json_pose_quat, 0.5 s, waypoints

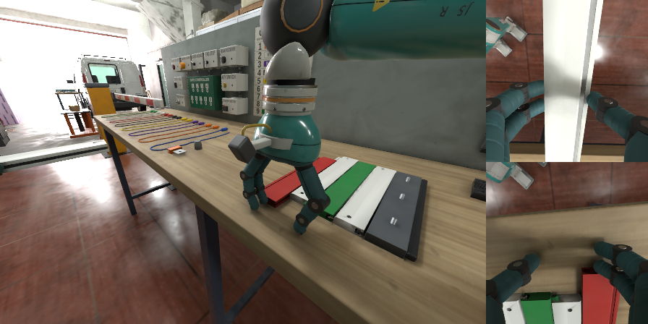R 416 -54 879, 0 0 -100, 73 68 0, 60, tips 0 -39 145, 12 37 146, -12 38 147. L 408 339 966, 0 -1 -100, 72 69 0, 42, tips 0 30 145, 12 -29 146, -12 -30 146. Base. Head 0 24. Camera 200 0 1054, 91 0 -41, 0 -100 0
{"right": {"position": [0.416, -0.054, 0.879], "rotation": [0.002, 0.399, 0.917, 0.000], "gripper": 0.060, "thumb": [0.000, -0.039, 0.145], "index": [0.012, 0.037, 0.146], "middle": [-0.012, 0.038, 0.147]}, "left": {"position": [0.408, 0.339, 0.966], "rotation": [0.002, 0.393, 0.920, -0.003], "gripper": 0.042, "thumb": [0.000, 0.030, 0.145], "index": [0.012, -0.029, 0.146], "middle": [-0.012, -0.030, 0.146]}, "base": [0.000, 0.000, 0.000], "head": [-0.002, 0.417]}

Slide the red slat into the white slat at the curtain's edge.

{"right": {"position": [0.439, -0.079, 0.879], "rotation": [0.003, 0.400, 0.917, 0.000], "thumb": [0.000, -0.040, 0.146], "index": [0.012, 0.038, 0.146], "middle": [-0.012, 0.037, 0.147]}, "left": {"rotation": [-0.003, 0.395, 0.919, -0.003], "gripper": 0.029, "thumb": [0.000, 0.003, 0.136], "index": [0.012, -0.008, 0.140], "middle": [-0.012, -0.010, 0.140]}, "head": [-0.005, 0.417]}
